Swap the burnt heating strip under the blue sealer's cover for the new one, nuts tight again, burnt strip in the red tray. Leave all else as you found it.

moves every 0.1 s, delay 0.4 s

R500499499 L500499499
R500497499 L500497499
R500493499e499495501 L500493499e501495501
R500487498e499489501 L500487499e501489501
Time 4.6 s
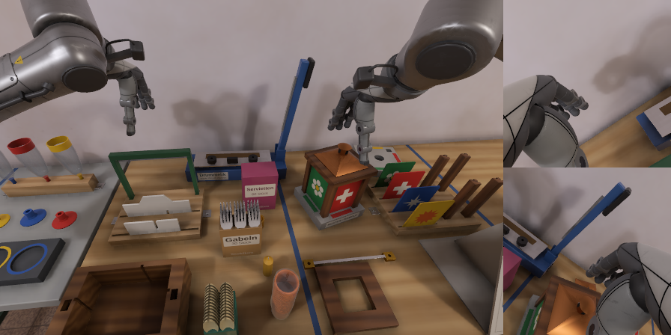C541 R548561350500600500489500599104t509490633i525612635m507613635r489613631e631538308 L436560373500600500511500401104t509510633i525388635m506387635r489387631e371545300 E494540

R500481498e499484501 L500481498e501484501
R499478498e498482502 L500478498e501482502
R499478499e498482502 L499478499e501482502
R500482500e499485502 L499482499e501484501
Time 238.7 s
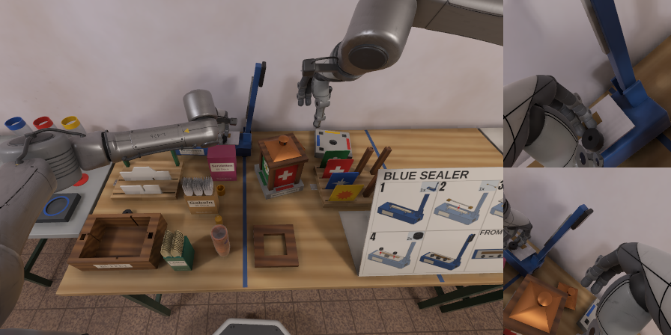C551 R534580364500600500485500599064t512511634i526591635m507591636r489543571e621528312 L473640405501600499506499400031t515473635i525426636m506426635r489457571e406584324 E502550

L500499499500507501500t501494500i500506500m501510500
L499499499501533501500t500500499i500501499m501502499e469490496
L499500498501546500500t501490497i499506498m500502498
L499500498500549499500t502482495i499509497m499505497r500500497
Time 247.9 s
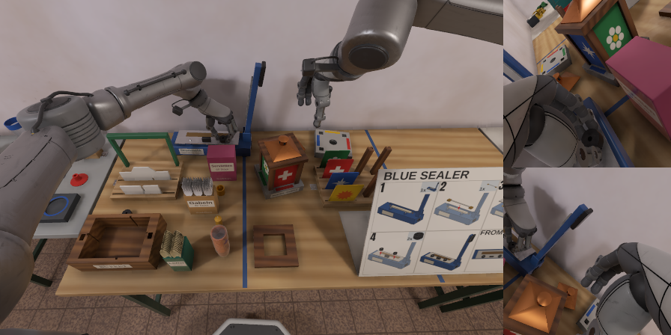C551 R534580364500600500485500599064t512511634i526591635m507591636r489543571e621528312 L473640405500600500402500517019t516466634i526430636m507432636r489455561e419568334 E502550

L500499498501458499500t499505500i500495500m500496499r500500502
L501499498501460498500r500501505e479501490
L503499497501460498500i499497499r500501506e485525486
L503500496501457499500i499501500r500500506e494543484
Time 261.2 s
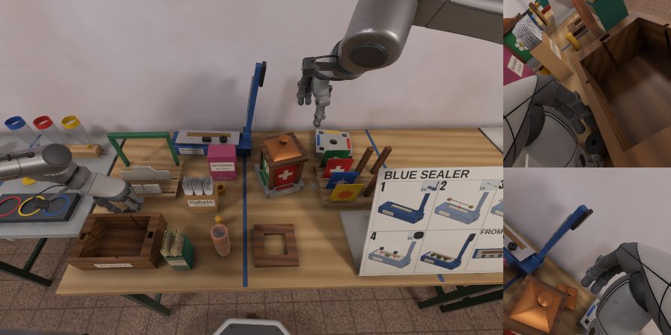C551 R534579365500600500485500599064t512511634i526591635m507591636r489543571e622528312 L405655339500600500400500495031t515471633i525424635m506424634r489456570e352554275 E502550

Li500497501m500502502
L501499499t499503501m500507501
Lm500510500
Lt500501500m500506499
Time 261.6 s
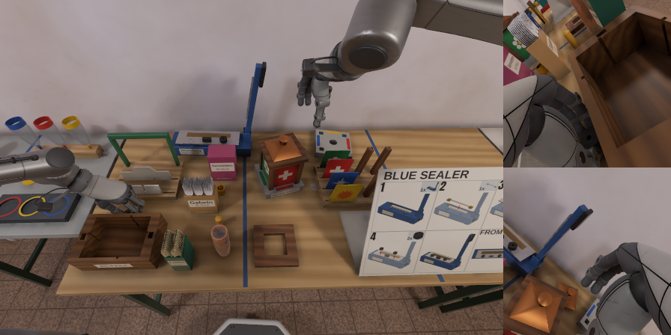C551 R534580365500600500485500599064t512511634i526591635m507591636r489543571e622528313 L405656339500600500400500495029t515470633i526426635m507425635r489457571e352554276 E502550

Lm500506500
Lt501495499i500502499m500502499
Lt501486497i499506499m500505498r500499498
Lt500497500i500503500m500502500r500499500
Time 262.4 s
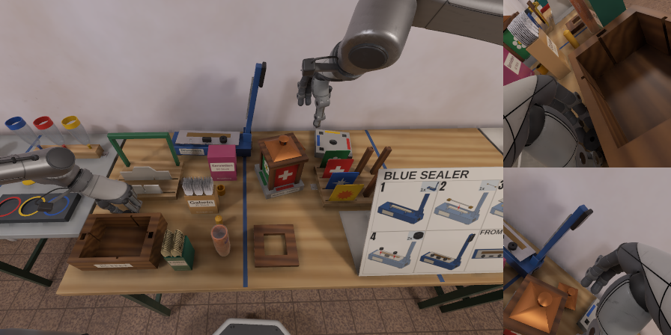C551 R534580365500600500485500599064t512511634i526591635m507591636r489543571e622528312 L405656339500600500400500495019t516467633i525428635m507436635r489456570e352554276 E502550

Lt501492499i499502499m500504499
Lt502482496i499504498m500507497r500500497
Lt503476492i498509496m499510495
L501498499t502478493i498512496r500500497
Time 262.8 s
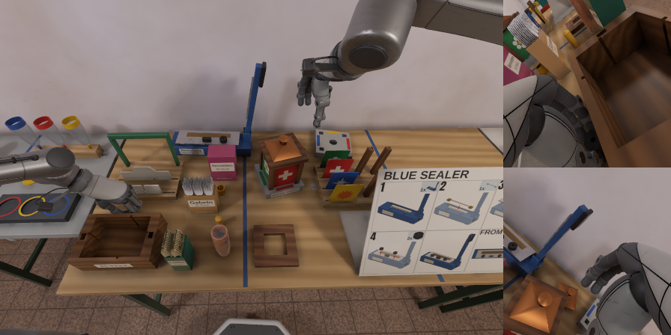C551 R534580365500600500485500599064t512511634i526591635m507591636r489543571e622528313 L405656339500600500400500495022t515472635i526434636m507435636r489457572e352554276 E502550

L501494499t501482495i498513496m500508497r500500497
L501489499t500488497m501503500r500500497
L501483499t500488497m500500501r500500497
L501481499t500487496r500500497
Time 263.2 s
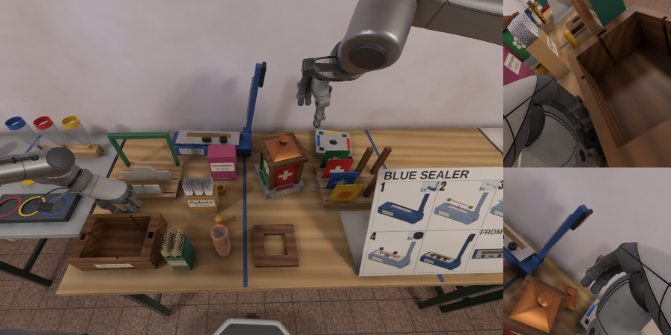C551 R534580365500600500485500599064t512511634i526591635m507591636r489543571e622528312 L405656339500600500400500495014t516466633i526431636m506441633r489456569e352554275 E502550

L501487499t500486496r500499497
Lt500486496r500499497
Lt500486496
Lt500486496r500499498
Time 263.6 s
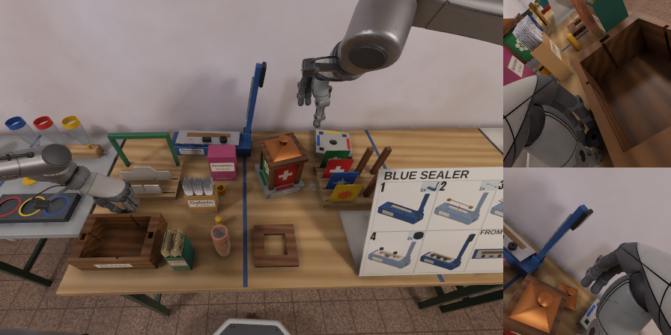C551 R534580365500600500485500599064t512511634i526591635m507591636r489543571e622528312 L405651339500600500400500494014t516467634i527432636m506442634r489456565e351551274 E502550

L502496500500499500500t500486496
L508483505500493501500t500486496r500498499
L514468510500486502500t500486496
L519460513500482503500t500486496m501500500
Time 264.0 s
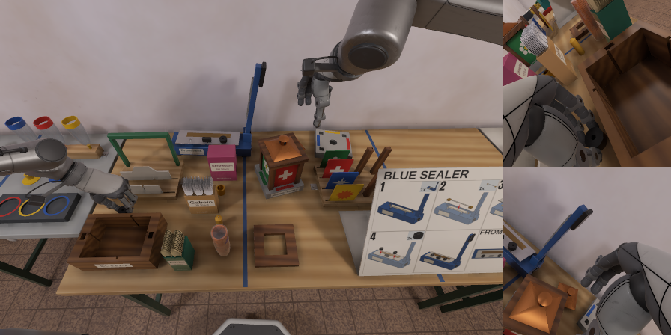C551 R534580365500600500485500599064t512511634i526591635m507591636r489543571e622528312 L405649339500600500400500495014t516467634i527432636m506442634r489455562e351550274 E502550

L520459514499481502500t500486496
L521461516499481502500t500484495i497515495m500501499
L522464517500480502500t500482494i497516494m500502499
L523469518500480502500t500480493i497517494m500503499
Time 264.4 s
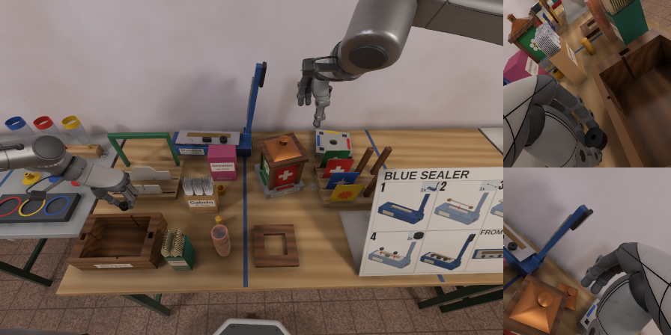C551 R534580365500600500485500599064t512511634i526591635m507591636r489543571e622528312 L408640342498600500402498481014t516467634i527432636m506442634r489453560e351544273 E502550

L525475519499480501500t500480493m500502499
L527481520499480500500t500480494i496517494e507506520
L529485522500480500500t500481494
L531491524500480501500t500481494
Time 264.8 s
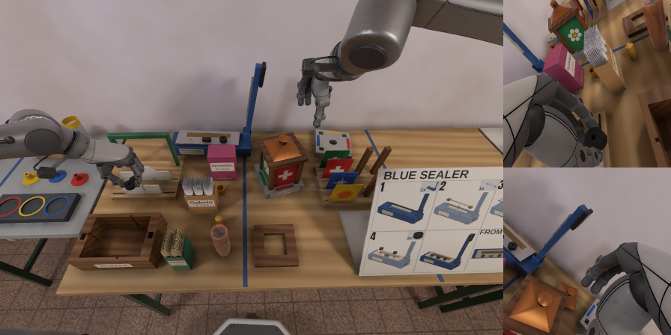C551 R534580365500600500485500599064t512511634i526591635m507591636r489543571e622528313 L417625349495600497411494454013t516467634i527432636m506442633r489453560e351539274 E502550

L532498525500480501500t500480494m500502500
L534504527501480500500t500480494
L534509530501480500500t500480494
L532513534501481500500t500480493
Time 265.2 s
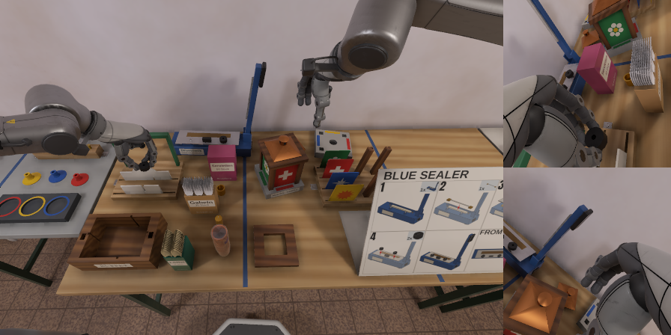C551 R534580365500600500485500599064t512511634i526591635m507591636r489543571e622528313 L428617359495600494429492431013t516467634i527432636m506442633r489453560e355544284 E502550

L527515540502482499500t500480493
L517517545503485499500t500480493m500501499
L506519547503489499500t500481493
L495519544504493499500t499481493
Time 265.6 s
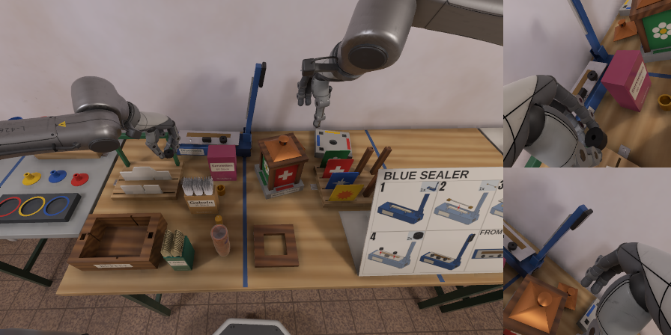C551 R534580365500600500485500599064t512511634i526591635m507591636r489543571e622528312 L442620372496600493452492413013t516467634i527432636m506442634r489453560e365557299 E502550

L488517540504497499500t499481494i496518494e516512512
L487514532504499499500t499481494e513508510
L489513525503499500500t499481494
L493514515502499500500t499481494
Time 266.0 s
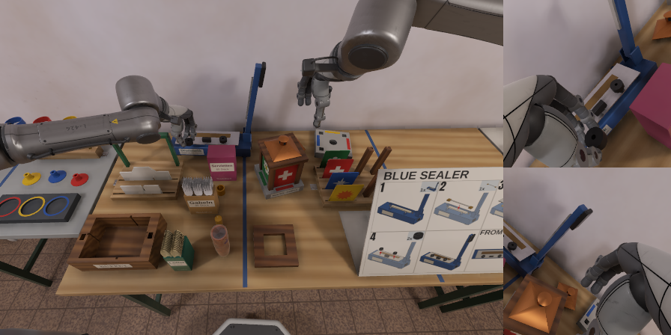C551 R534580365500600500485500599064t512511634i526591635m507591636r489543571e621528312 L448627391499600495469495405013t516466634i527432636m506442634r489453560e375567310 E502550

L496513507t499481494
L498508502t498484495i497517494m501499501
Lt498487496i497515494m501498501
L500500498501500500500t498487496i497515495
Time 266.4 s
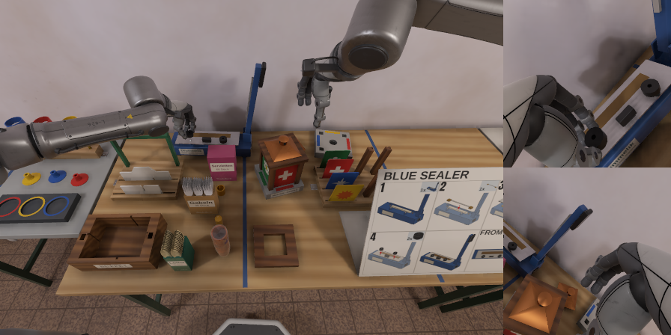C551 R534580364500600500485500599064t512511634i526591635m507591636r489543571e622528312 L443633405500600499471499404013t516467634i526432636m506442634r489453560e380570313 E502550

Lt498487496
Lt498487496
Lt498487496
Lt498487496
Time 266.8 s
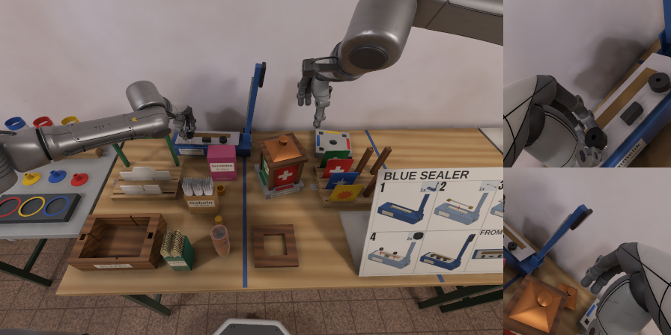C551 R534580364500600500485500599064t512511634i526591635m507591636r489543571e622528312 L443636406500600500472500404014t516467634i526432636m507442634r489453560e380572312 E502550

L499499499t498487497
Lt498487497
Lt498487496
Lt498486496
Lt497486496
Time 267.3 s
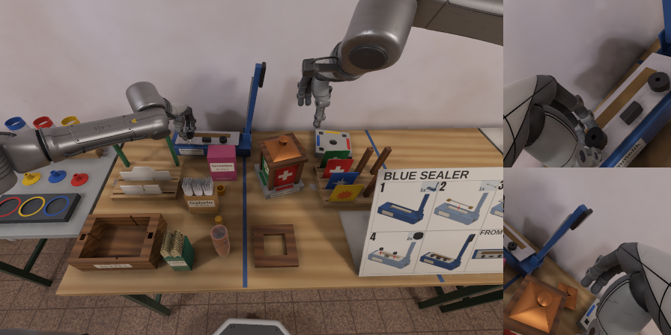C551 R534580364500600500485500599064t512511634i526591635m507591636r489543571e621528312 L443636406500600500472500404014t516467634i526432636m507441634r489453560e380572312 E502550

Lt497487496
L500500499t497487496
L500503500t497487496
L500504500t497487496
L501504500t497487496
L501504499t497486496
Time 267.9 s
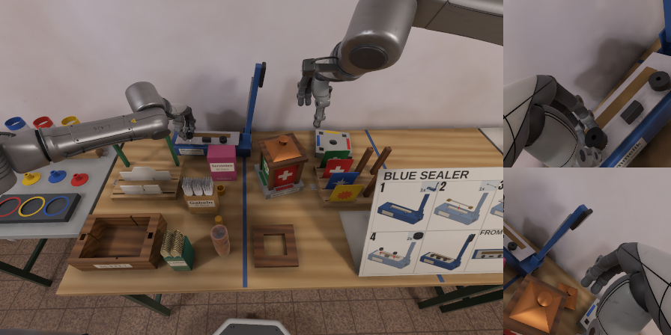C551 R534580364500600500485500599064t512511634i526591635m507591636r489543571e622528312 L442636406500600500472500404014t516467634i526432636m507441634r489453560e380572312 E502550

L500504499t497486496
L500502499t497487496
Lt497487496
Lt497486496
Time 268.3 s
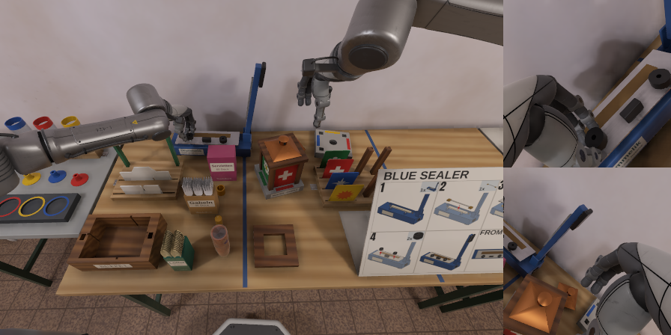C551 R534580364500600500485500599064t512511634i526591635m507591636r489543571e622528312 L442638407500600500472500404014t516467634i526432636m507441634r489453560e381573312 E502550

Lt497486496
Lt497486496
L501499499500503500500t497486496m500498501
L501499499500509500500t497486496
L501499499500514500500t497486496
L501499500500515500500t497486496
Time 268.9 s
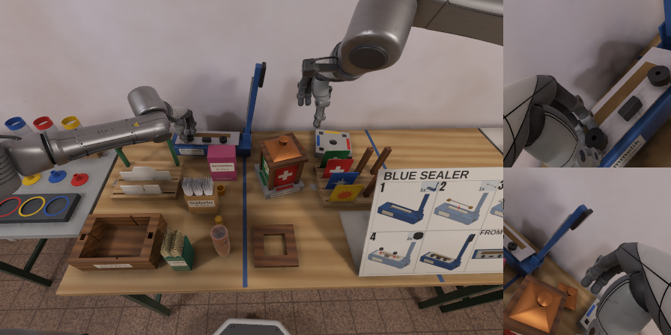C551 R534580365500600500485500599064t512511634i526591635m507591636r489543571e622528312 L442640407500600500472500404014t516468634i526432636m507442634r489453560e381574312 E502550

L501499500500515500500t497486496
L501499499500516500500t497486496
L501500499499516501500t497485495
L501500499499516501500t496486496
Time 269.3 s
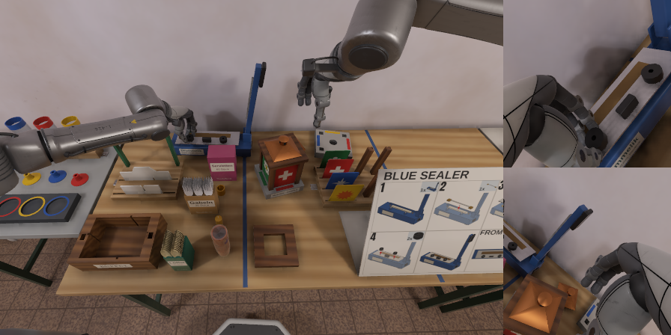C551 R534580364500600500485500599064t512511634i526591635m507591636r489543571e622528312 L443640407500600500458500409014t516467634i526432636m507442634r489453560e380571313 E502550

L501500499500517500500t496486496
L501499499500518500500t496486496
L501499499500517500500t496486496e511496510
L501500499500515500500t496486496
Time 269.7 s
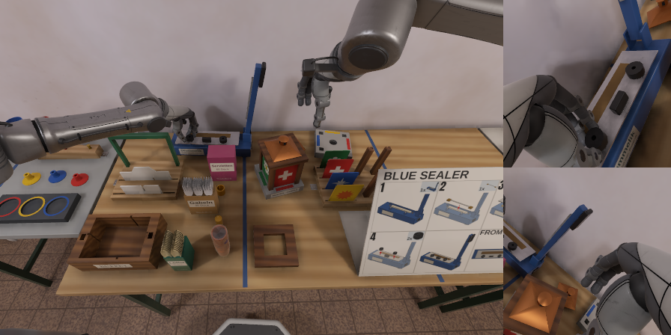C551 R534580364500600500485500599064t512511634i526591635m507591636r489543571e622528312 L443640407500600500438500421014t516467634i526432636m507442634r489453560e381566316 E502550

L501499499500514501500t496486496
L501499499499514501500t496485495i497515495m500499501
L501500499499514500500t496486496
L501499499500514500500t496486496
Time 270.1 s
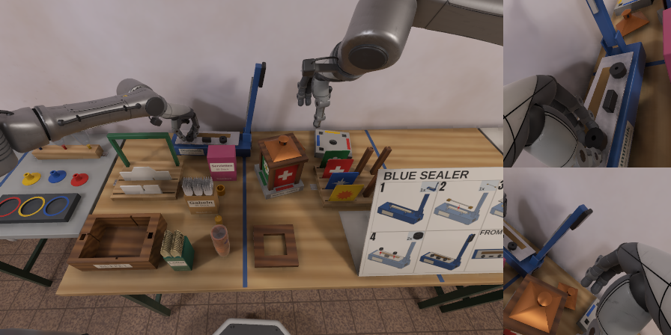C551 R534580364500600500485500599064t512511634i526591635m507591636r489543571e621528312 L443639407501600500421501439015t516468634i526432636m507441634r489453560e384564318 E502550

L501499499500514500500t496484495
L501500499500515501500t496485496i498514495
L502500499500516501500t496485496
L501499499500516500500t496484495i497515495
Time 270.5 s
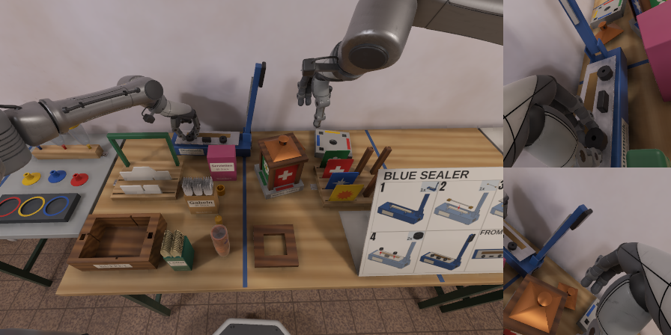C551 R534580364500600500485500599064t512511634i526591635m507591636r489543571e621528312 L443639407500600500410500457014t516468634i526432636m506442634r489453560e388566321 E502550

L501499498500516500500t496482494i497516494
L501499498500517501500t496484495i497515495
L501499498500517501500t495484495
L502499498500518500500t495486495i497514495
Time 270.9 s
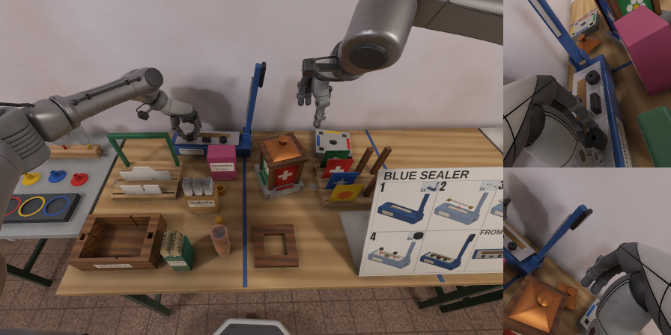C551 R534580364500600500485500599064t512511634i526591635m507591636r489543571e621528312 L444640408500600500402500478014t515468634i526433636m506442634r489453560e395568325 E502550

L501499498500515500500t497493498i499507498m500499500
Lt500499500i501500500m500499500
L500499498500502501500t500500501
L500499498t500501500i500499500
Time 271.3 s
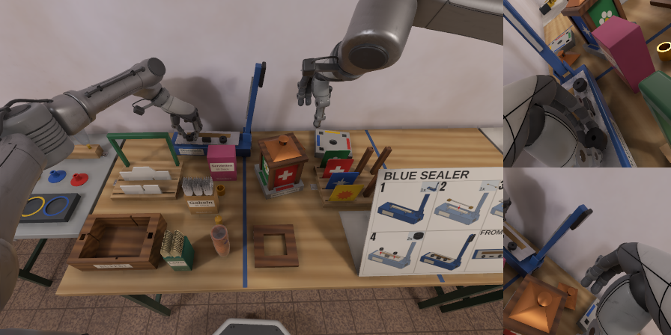C551 R534580364500600500485500599064t512511634i526591635m507591636r489543571e621528312 L444639407500600500400500503014t516467634i526432636m506442634r489453560e405568329 E502550

Lm500498501
Lt500501499i499499499m500497500
Lt499504500i499496500m500493501
Lt499506500i499493500m500485501r500502505
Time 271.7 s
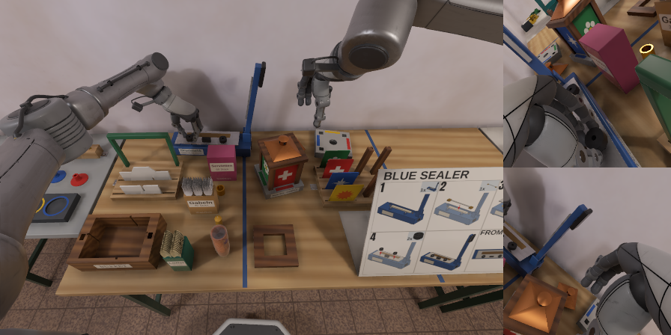C551 R534580364500600500485500599064t512511634i526591635m507591636r489543571e621528312 L444639407500600500401500514017t515469635i527431636m506442634r489453560e408568331 E502550

Lt499504500i500496500m500484501r500503507
Lt500501500m501492500r500503507
Lt500498500i500501500r500501505
Lr500500504
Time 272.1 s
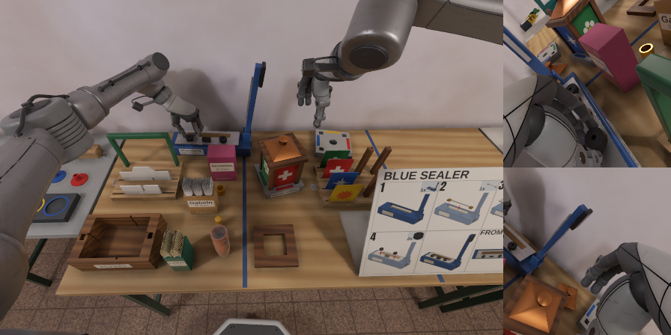C551 R534580364500600500485500599064t512511634i526591635m507591636r489543571e621528312 L444640407500600500401500514024t515472634i526428636m506436635r489453561e408568331 E502550

L500499498500496500500t500499500m500501500
L500499498500489500500e488500495
L499498497501484500500
L499498497501482500500
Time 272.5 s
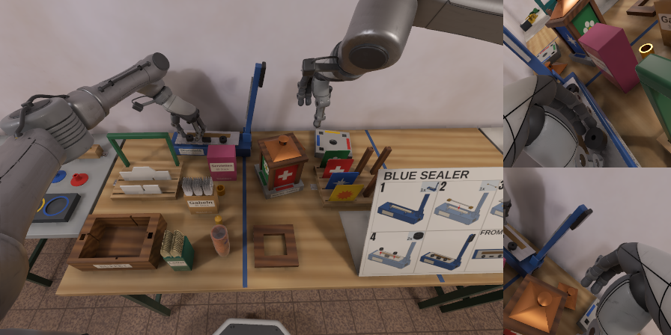C551 R534580364500600500485500599064t512511634i526591635m507591636r489543571e621528312 L444640407500600500401500514032t515473634i526425636m507425635r489457570e408568331 E502550

L500499497500482500500
L501499498500482500500e484497492
L501499498500482499500
L500498498501483499500
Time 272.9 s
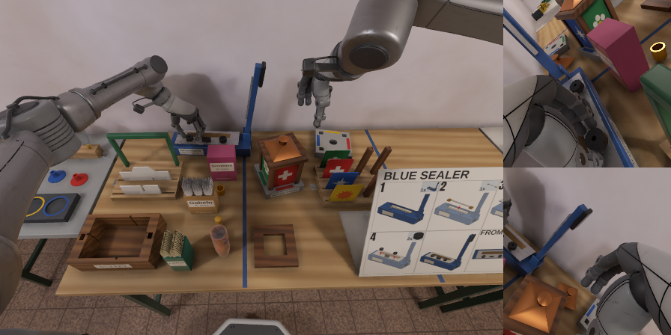C551 R534580364500600500485500599064t512511634i526591635m507591636r489543571e621528312 L444639407500600500400500497031t515473634i526425636m507426635r489456571e398568326 E502550

L499499497501484500500
L500499497500484500500
L500499498500484500500
L500498499501484500500
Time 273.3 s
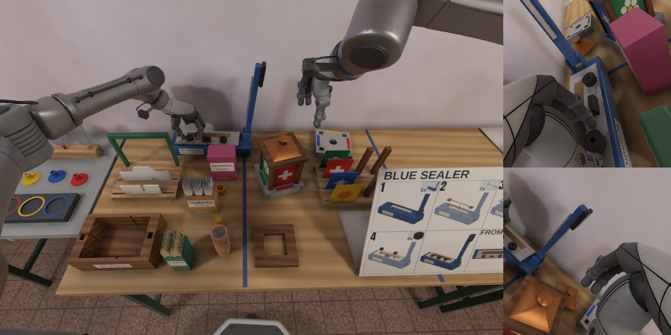C551 R534580364500600500485500599064t512511634i526591635m507591636r489543571e621528312 L444639407500600499405500470032t515473634i526425636m507426635r489456571e390566322 E502550

L501498498501483500500e493492497
L500499498500482500500
L500499498500481500500
L501499497500481499500
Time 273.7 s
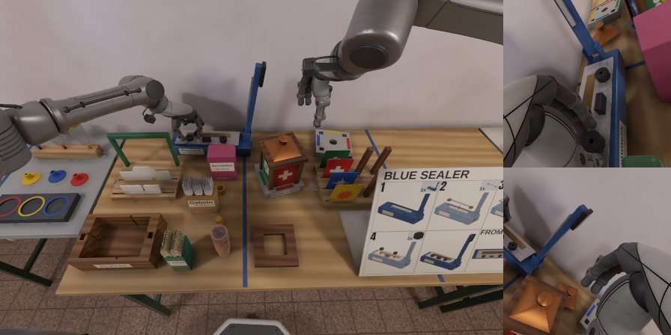C551 R534579364500600500485500599064t512511634i526591635m507591636r489543571e622528312 L444639407500600499414499448032t515473634i526425636m507426635r489456571e385564319 E502550

L501499497501482499500
L500499498501483500500
L500499499500483500500
L501500498500483500500
